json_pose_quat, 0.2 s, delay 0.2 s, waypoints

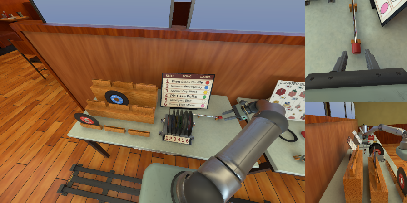R 546 -334 48, 1 67 -74, 100 -1 0, 42. Base. Camera 11 162 727, 66 10 -74, 15 -99 0
{"arm": {"position": [0.546, -0.334, 0.048], "rotation": [0.253, -0.664, -0.656, -0.254], "gripper": 0.042}, "base": [0.000, 0.000, 0.000]}

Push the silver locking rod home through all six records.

{"arm": {"position": [0.547, -0.315, 0.028], "rotation": [0.251, -0.665, -0.657, -0.253]}}
